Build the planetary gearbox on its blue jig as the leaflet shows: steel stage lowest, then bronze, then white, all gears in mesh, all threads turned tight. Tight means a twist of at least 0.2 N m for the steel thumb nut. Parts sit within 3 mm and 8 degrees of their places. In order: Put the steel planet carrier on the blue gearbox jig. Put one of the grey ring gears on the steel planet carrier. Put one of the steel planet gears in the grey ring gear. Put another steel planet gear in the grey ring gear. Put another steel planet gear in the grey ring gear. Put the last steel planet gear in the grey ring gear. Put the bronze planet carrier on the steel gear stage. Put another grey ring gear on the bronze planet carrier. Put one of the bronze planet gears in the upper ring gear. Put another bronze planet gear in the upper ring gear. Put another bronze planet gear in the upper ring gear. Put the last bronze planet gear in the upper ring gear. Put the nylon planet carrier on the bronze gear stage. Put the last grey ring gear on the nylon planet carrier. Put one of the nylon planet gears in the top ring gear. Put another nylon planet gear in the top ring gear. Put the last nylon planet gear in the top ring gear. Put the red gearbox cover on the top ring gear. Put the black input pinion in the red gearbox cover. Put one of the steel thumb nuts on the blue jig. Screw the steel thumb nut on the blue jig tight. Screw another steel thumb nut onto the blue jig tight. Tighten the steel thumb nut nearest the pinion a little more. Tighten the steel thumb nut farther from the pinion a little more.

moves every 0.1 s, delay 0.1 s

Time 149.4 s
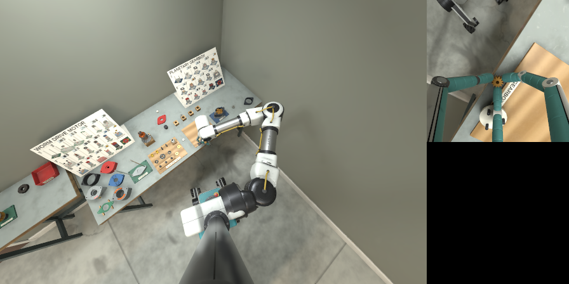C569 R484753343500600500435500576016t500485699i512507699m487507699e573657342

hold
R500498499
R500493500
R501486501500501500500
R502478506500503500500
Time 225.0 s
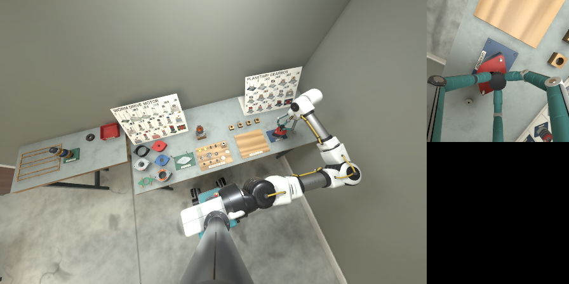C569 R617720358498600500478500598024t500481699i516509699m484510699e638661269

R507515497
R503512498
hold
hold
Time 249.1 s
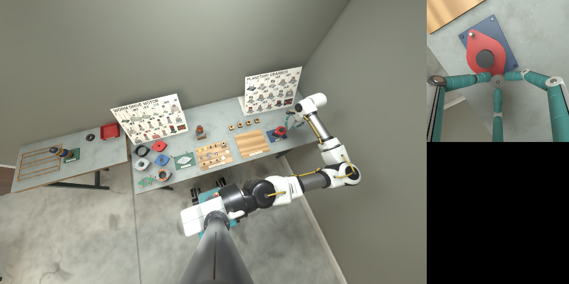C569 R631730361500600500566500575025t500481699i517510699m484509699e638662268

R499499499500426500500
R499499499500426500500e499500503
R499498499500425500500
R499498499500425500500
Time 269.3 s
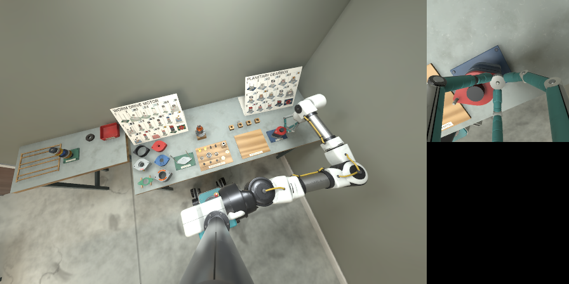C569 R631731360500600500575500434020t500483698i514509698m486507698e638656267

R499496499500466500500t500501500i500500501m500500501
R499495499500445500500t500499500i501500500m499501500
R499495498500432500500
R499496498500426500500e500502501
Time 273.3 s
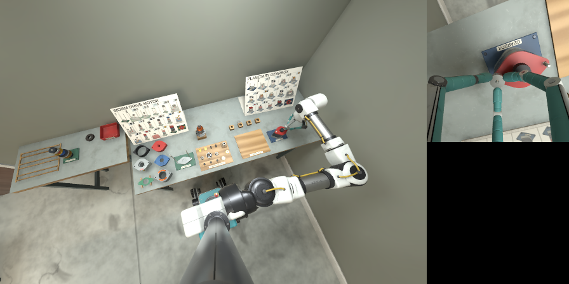C569 R631729360500600501416500555020t500483698i514508699m486508698e639656267

R500503498499574501500t500508498i489495497m510493497
R499502498499574501500t500508497i487494496m511492496
R499502498499574500500t500509497i486493495m513491495
R499503498500574500500e500502502
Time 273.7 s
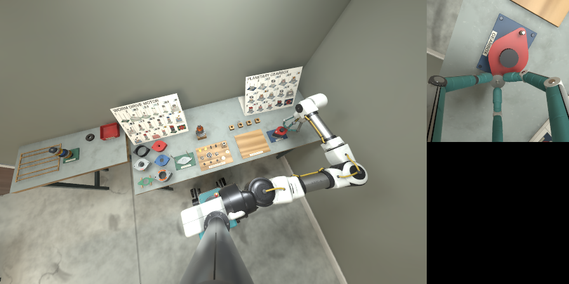C569 R631730361500600500490500599020t500484698i514508699m485507698e639656268

R499503498500573500500t500505499i490495497m509493497
R499503498500573500500t500502500i494497498m506496498
R499503498500573501500
R499503498500574501500
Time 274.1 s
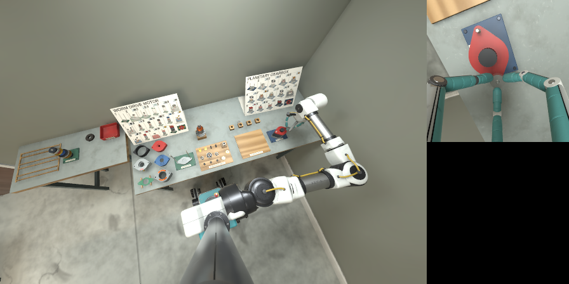C569 R631729360500600501563499578019t500484698i513509698m485507698e639656268

R499502498500574500500e500501502
R499502498500562500500t500505499i491496498m508493498
R499502499499541500500t500506498i489495497m509493497
Rt500507498i488494496m511492496
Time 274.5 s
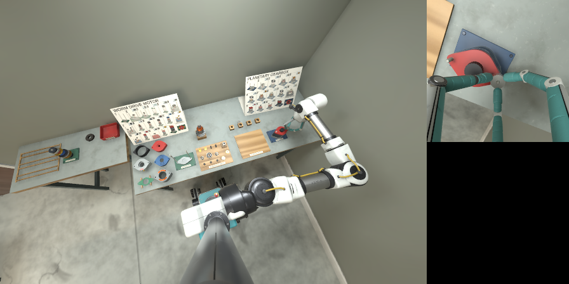C569 R631730360500600501599500512020t500483698i514509698m485508698e639656267

Rt500508498i487493496m512491496
hold
Rt500505499i489495497m510493497
R499503498500498500500t500502500i495498499m505496499
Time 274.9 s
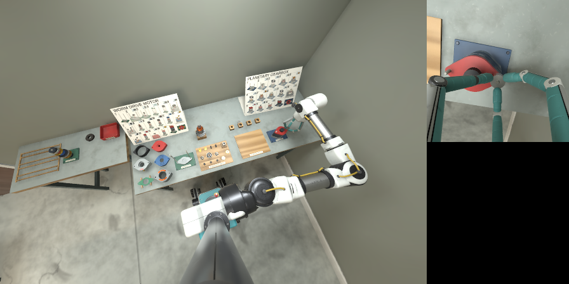C569 R631730360500600500600500495019t500484698i513509698m486507698e639656268

R499502498500479500500t500501500i498499500m501499500
R499501498500458500500t500500499i501500500m499500500
R499500498500441500500t500500499e500501501
R499499498500433500500
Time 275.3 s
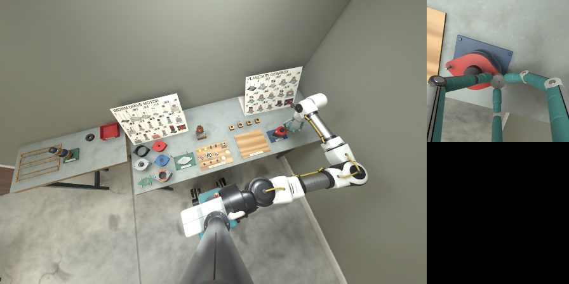C569 R631730360500600500599500512022t500483698i514510699m484508699e638656268

R500497498500430500500
R500495498500429500500m502501499
R499496498500428500500t500501500e500502501
R499497499501428500500m502501499e500503501
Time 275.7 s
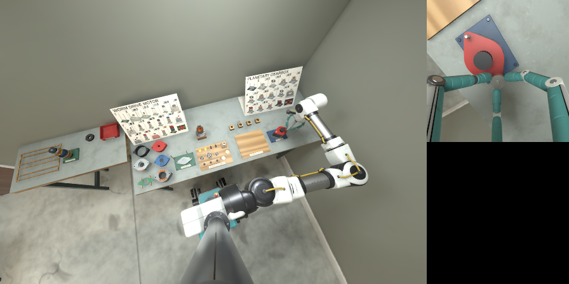C569 R631730360500600500565500576024t500482697i515510699m483508698e638655267

R499498499501428500500i498498499m501500500
R499498499500429500500
R499499499500429500500
R499499499500428499500
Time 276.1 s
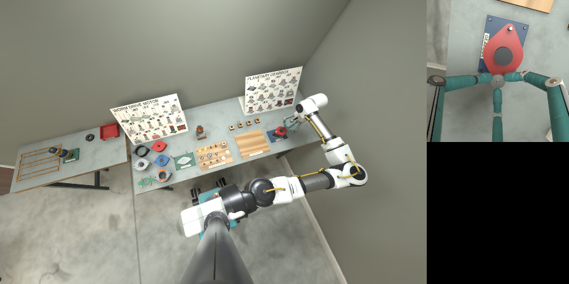C569 R631729360500600500502500600022t500483697i515510699m484508698e638656267

R499499499500428500500e500502502
R499500498500428500500
R499500499500428500500
R499502499500428500500t500497501i499498500
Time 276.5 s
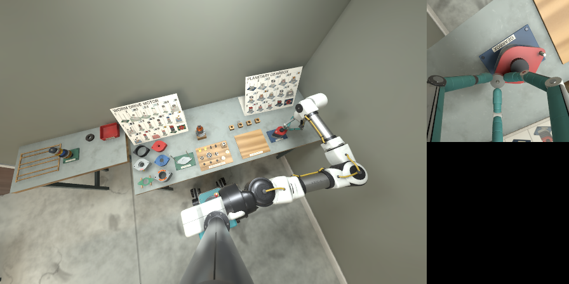C569 R631729360500600500425500566021t500483697i514509698m484508698e638656267

R499502499501429500500t500502500i494495498m507497498
R499502499501436500500t500504500m507498499e500502501
R500501498500472500500t500506499i494495498m507498499
R500501498500513500500t500507498i493493497m507497498
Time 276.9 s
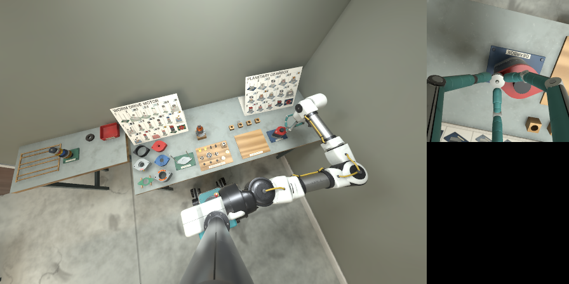C569 R631730360499600500400499495022t500481698i514509698m485507698e638656267

R500501498500547500500t500508497i491492497m508496497
R500501498500564500500t500509497i490491496m510494496
R500501498500570500500t500510497i487492496m510492496e500501502
R499501498499572500500t500510497i485492495m511491496
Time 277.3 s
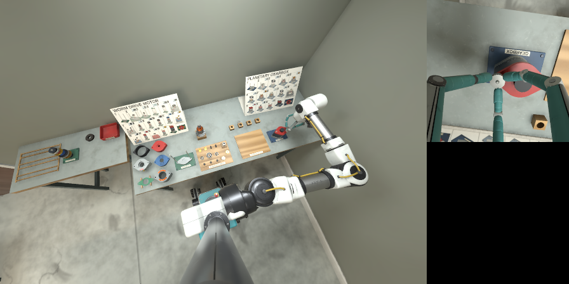C569 R631730360500600501402499521021t500483698i515508698m486509698e638656267

R499500498499573500500t500511496i484491494m512490495
R499501498500573500500t500513496i483491494m514489495
R500501498500573500500t500514496i482490493m515489494e500502502
R499501498500573500500
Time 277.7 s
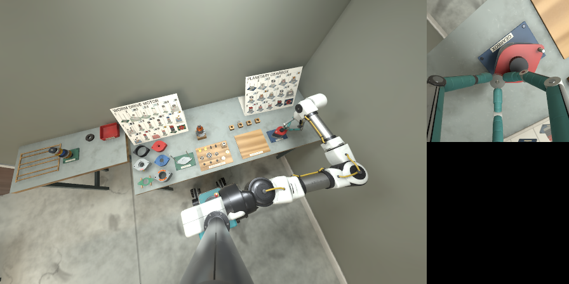C569 R631730360500600500445500584020t500483697i514508698m486508698e638656267

R499500498500573500500
R499501498500569500500
R499500498500551500500t500513496m515487494
R499501498500530501500
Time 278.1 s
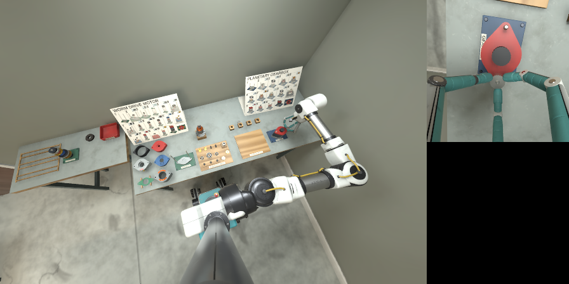C569 R631730360500600500519500598020t500483698i514508698m486508698e638656267

hold
hold
R499500498
Ri482491494m514486494
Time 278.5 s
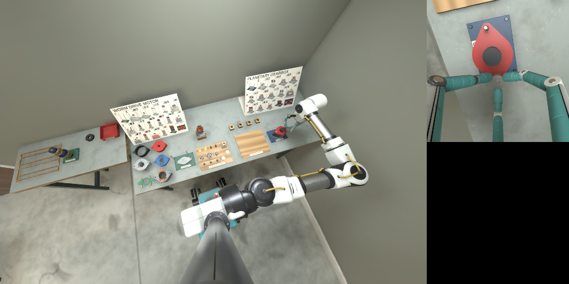C569 R631730360500600501543500590020t500483698i514507698m486509698e638655267

Rt500506498i491496497m507493497
Rt500501500i499500500m500500501
Rt500499500i501500500m499500500
Ri499500500
Ri499499500m501499499
Rt500501500
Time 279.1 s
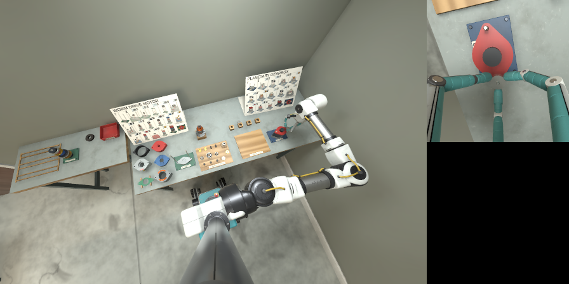C569 R631730360499600500543500590023t500482698i516508698m484510698e638655267

hold
Rm502499500
R499497499i498499499
R499490499
R497483499500501500500t500502499i497498499m502498499
R489481502500502499500m503498499
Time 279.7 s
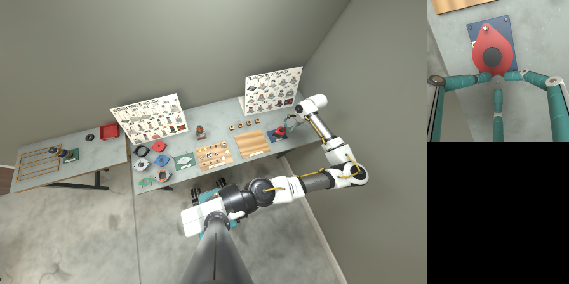C569 R631730360499600500544500590023t500482698i516509699m484510699e638655267

R478484505t500499500i501500500m500500499
R462493510500503500500t500497502i504503501m497502501
R448502515500504500500t500495502i505504501m495503501
R437509518500506500500i504503501
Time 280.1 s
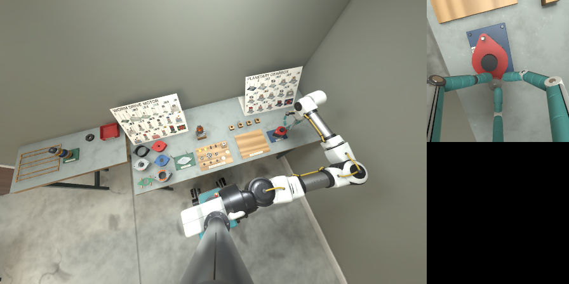C569 R626725361500600500546500589022t500482698i515508698m485509698e638655269

R431512520500506500500t500497501i503502501m497501501
R428514520500507500500m498501501
R427515520500507501500t500498500
R427516520500507501500m499501500
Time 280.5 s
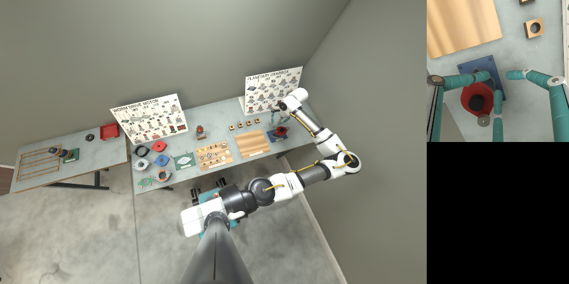C569 R606729368500600500551500586031t500478700i519511699m481511699e635655280

R428516520500506500500t500499500i501501500m499501500
R427515521501506500500t500499500e476504548
R427515521501506500500t500499500i502501500m499500500e472502549
R427515521501506501500m499500500
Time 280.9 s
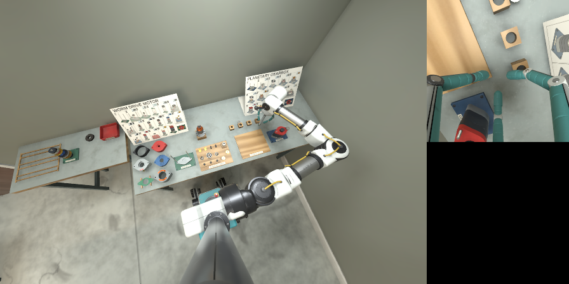C569 R583734375500600500557500582034t500476699i520512700m480512700e629657295

R429515520500506500500
R435515518500506500500
R444515515500505500500
R460515510501504501500
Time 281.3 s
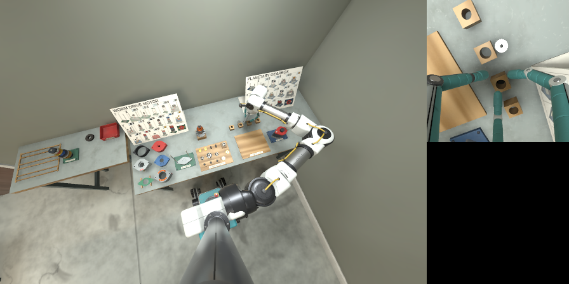C570 R561739382500600500563500578036t500476699i521512700m479512700e618658311

R474513506
R487509502
hold
hold
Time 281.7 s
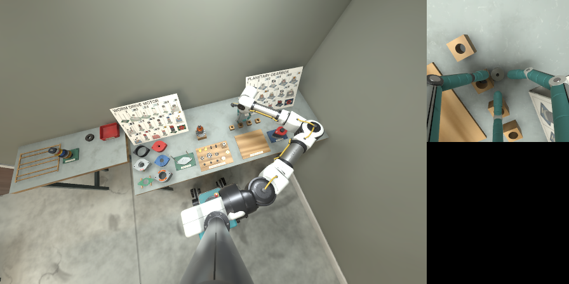C570 R551744385500600500565500576036t500476699i522512700m479512700e613659317

R499499499
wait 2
R494501500
R489504500
R483507501
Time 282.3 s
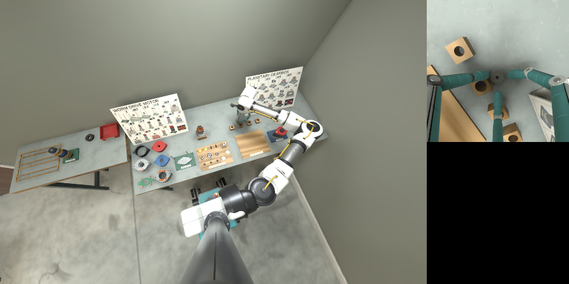C570 R550745385499600500565500576036t500476699i522512700m479512700e612660318

R482509501
R486508500
R492507500
R495504502
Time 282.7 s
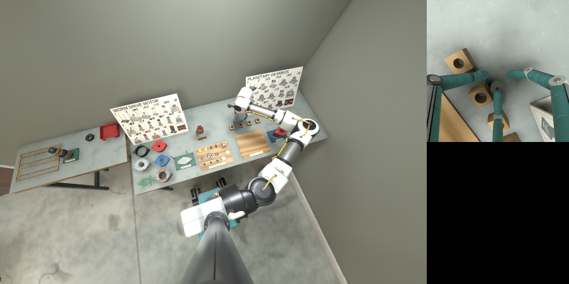C570 R545748386500600500565500576036t500476699i522512700m479512700e609661320

R496502505
R496500507
R496499508
R498495505500501500500
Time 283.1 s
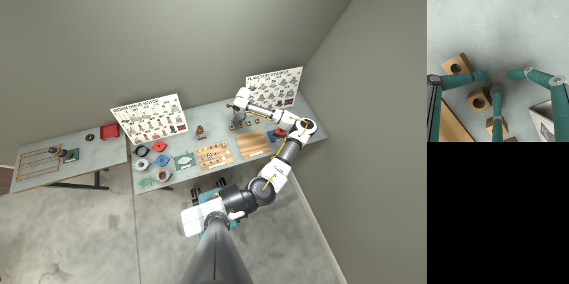C569 R544749387500600500565500576036t500476699i522512700m478512699e608662322

R500491502500502500500e498496502
R506489499500504500500e504494497
R512491496500506500500
R516495495500507500500
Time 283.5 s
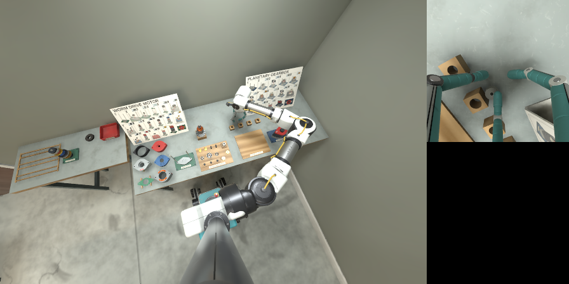C570 R544747389500600500567500574036t500476699i522512700m479512699e607661322

R516497496500506500500
R511498497
hold
hold
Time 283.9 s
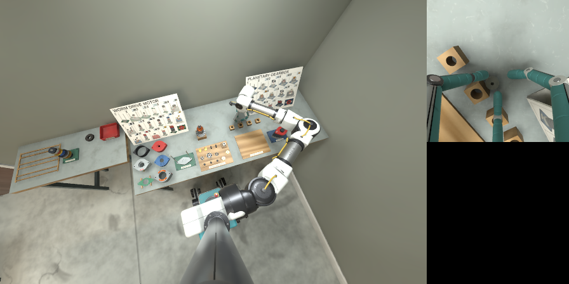C570 R549746388500600500572500570036t500476699i522512700m479512699e610660320

hold
R492501496500496499500
R486503493500493499500
R483506492500492500500
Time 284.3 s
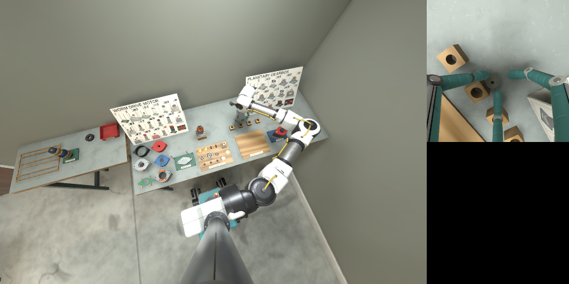C570 R548747387500600500571500571036t500476699i522512700m479512699e610660320

R486507494500494500500
R491506499
R494503503
R496501507
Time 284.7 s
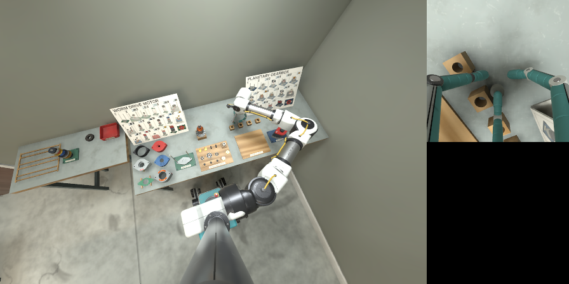C570 R544749386500600500566500575036t500476699i522512700m478512699e608661321

R496499507
R498495505
R500491502500502500500
R506489499501504500500
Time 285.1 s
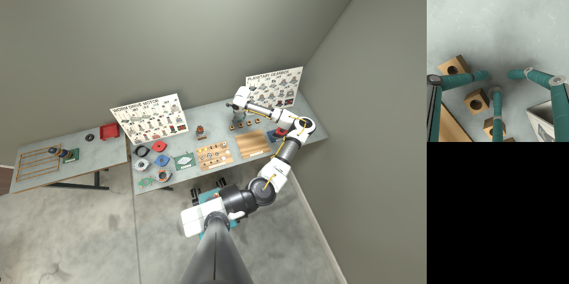C570 R544749388500600499566500575036t500476699i522512700m479512699e607661323

R512491496501505500500
R516495496500506500500
R516498496500506500500
R511499497
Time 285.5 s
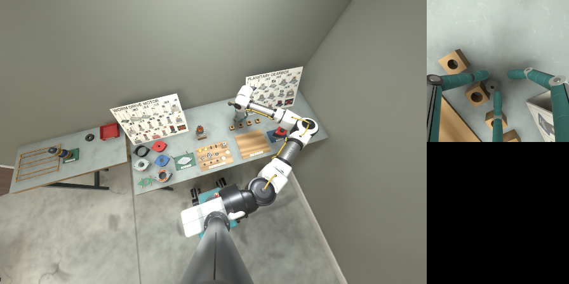C570 R547746388500600500570500572036t500476699i522512700m479512699e609660321

hold
hold
hold
R502503493
R503508488
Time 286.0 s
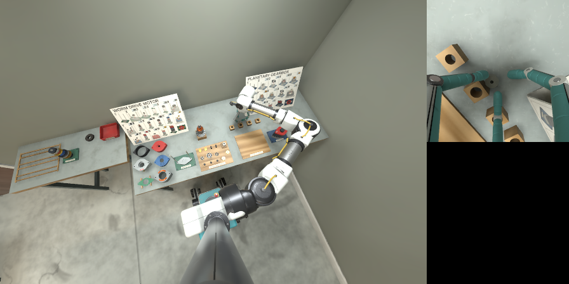C570 R549746388500600500572500570036t500476699i522512700m479512699e610660320

R503513487
R502513491
R501510495
hold
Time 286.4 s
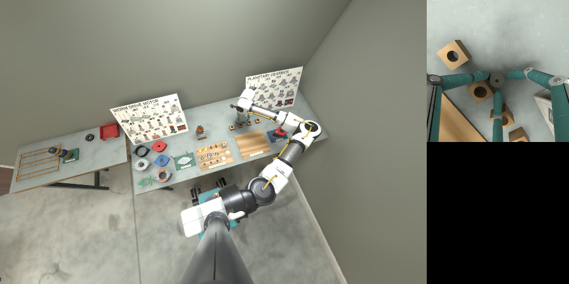C569 R550750385500600500572500570036t500476699i522512700m479512699e612661318

hold
Rt500502500i497499500m502498500
Rt500504500i496497500m504497500
Rt500504500i496497500m500499500
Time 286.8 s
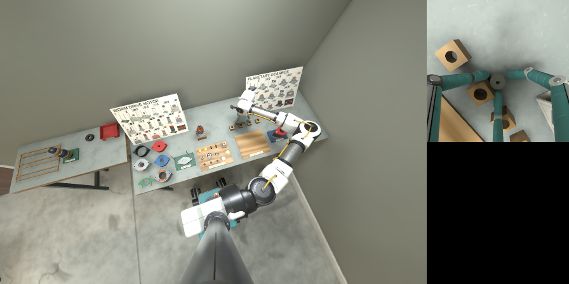C570 R550751384500600500572500570036t500476699i521512700m479512700e612662318

Rt500505500i496497500m499500500
Rt500505500i495498500
Rt500505500i495498500
Rt500506500i495498500
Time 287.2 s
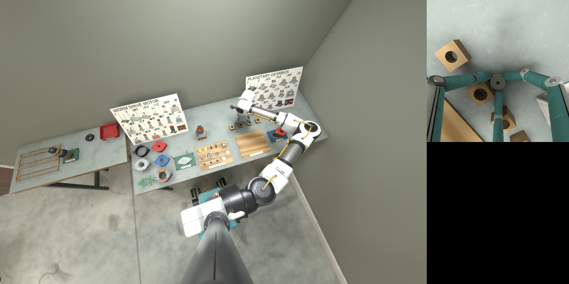C570 R550752384500600500572500569028t500480700i516509700m480513700e612662318

Rt500506500i500499500
Rt500503499i496497499m504497499
Rt500506497i491494496m509494497
Rt500506497i490493496m510494497
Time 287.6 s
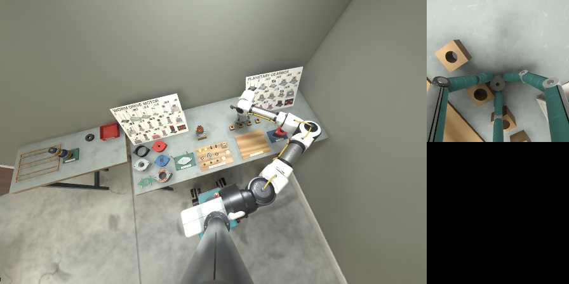C570 R550752384500600500572500569025t500484700i514509700m480513700e612662318

Rt500508497i489493496m507495498
hold
Ri490494497
Rt500507498
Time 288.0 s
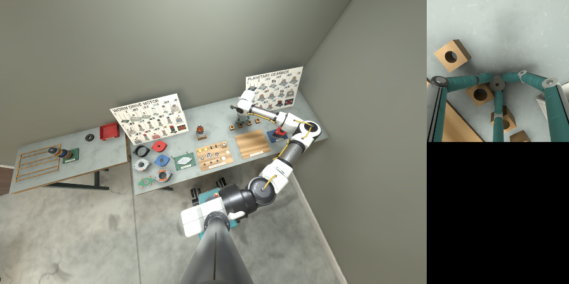C570 R550752384500600500572500569021t500484699i512508699m483511699e612662318

hold
hold
R499498501
R498498504e496497504
R496498506
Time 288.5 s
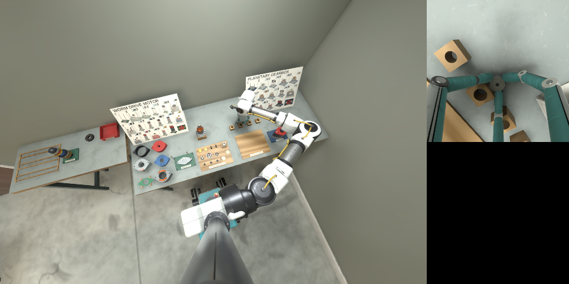C570 R550752384500600500572500569021t500484699i512508700m483511699e612662318

R496498507t500505499i494495497m504498499
R497498505m505498499
Ri493494497
hold
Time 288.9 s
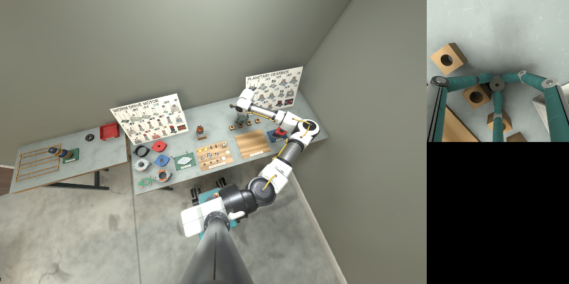C570 R550752387500600500572500569021t500484699i512508699m482511699e610661319

hold
Rt500504499i495496498m504498499
Rt500501500i498499500m501499500
Rt500499500i501500500m499500500
Rt500499500i501501500m499501500
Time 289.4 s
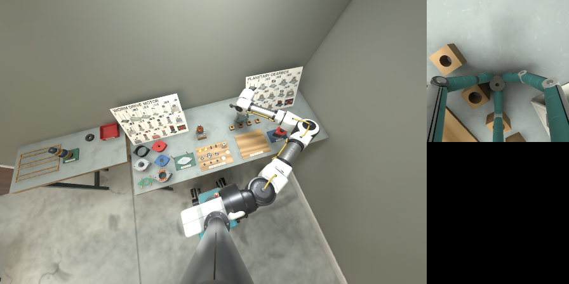C570 R549752387500600500572500570022t500483700i513508700m482511699e610661320

Rt500498500i502501500m498501500
Rt500498500i502501500m498502500
Rt500496500i503501500m497502500
Rt500496500i505502500m499500500
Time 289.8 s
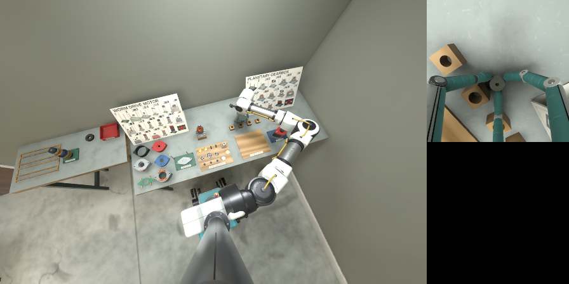C570 R549752387500600500572500570028t500481700i515509700m480513699e610661320

Rm501499500
Rm502498500
hold
R501498498500496500500
R502498497500492500500t500503500i497498500m502499500
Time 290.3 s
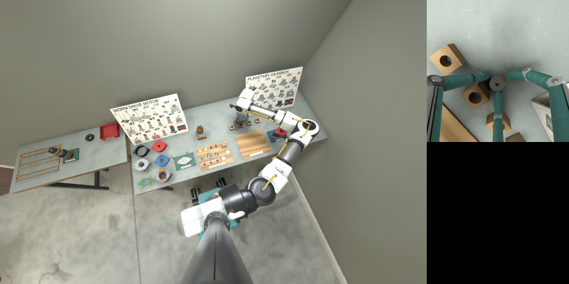C570 R549752387500600500572500570032t500477700i520511700m480512699e610661320

R502498497500492500500t500505500i495497500m504497500
R501499497t500505500i495497500
Rt500505500i495497500m504497500
Rt500501500i499500500m504498500
